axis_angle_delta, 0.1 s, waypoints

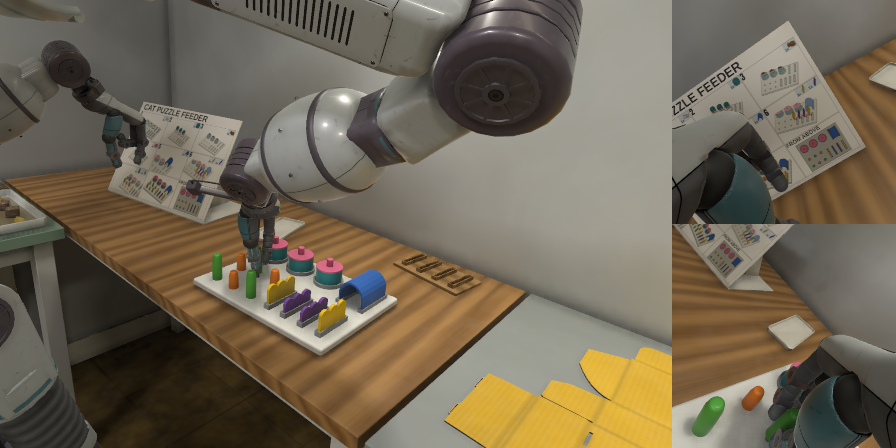R 371 -246 63, 6 1 -100, 95 30 6, 7, tips 21 44 153, 35 72 155, 9 71 154. L 488 213 173, 0 0 -100, -99 12 0, 20, tips 22 -30 153, 23 -86 155, 9 -54 92. Base. Camera -370 -705 473, 87 35 -35, 40 -91 8

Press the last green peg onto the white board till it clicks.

right position: 0.0 -0.1 0.0; rotation: 0.96 -0.28 -0.01 1.4; gripper: 0.0; thumb: 0.4 2.7 -1.1; index: -0.4 -1.4 -0.6; middle: -0.1 -1.0 -0.5
left position: 0.0 0.0 0.0; rotation: 0.99 0.10 -0.13 0.9; gripper: 1.9; thumb: 0.0 0.0 0.0; index: 0.0 0.0 0.0; middle: 0.0 0.0 -0.1
base: 0.0 0.1 0.0
